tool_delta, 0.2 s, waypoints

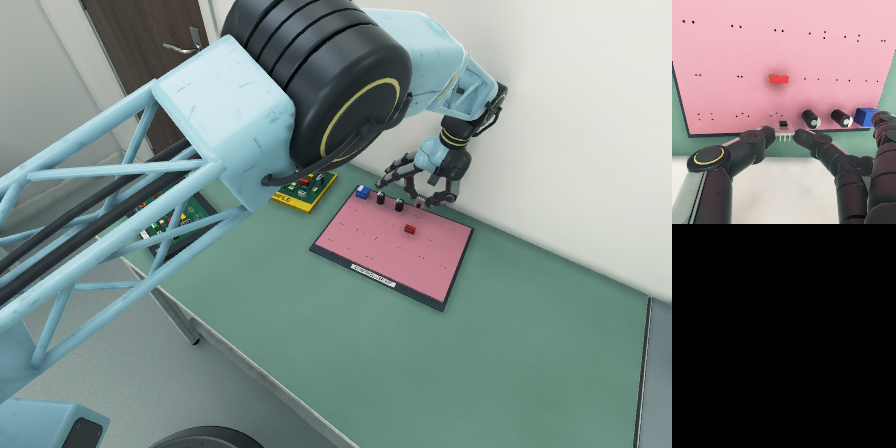R 221 590 610, -14 99 8, -86 -16 48, 19, tips 0 -22 176, 30 107 170, 0 21 178, -30 107 170. Camera 674, 1 75 66, 100 -1 0

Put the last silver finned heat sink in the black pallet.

R518535480500500502485t500507498i500494503m500490496r500492505
